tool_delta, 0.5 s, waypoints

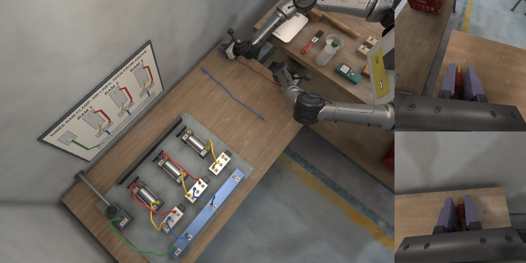R 141 1148 856, -66 57 49, 59 0 80, 18. L 531 1148 567, 67 56 -49, -59 0 -81, 19. Base. Camera 1170, 0 95 31, 100 0 0

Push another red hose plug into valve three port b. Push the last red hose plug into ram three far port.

R506500496500494501482 L503499499500495500481 B500500500
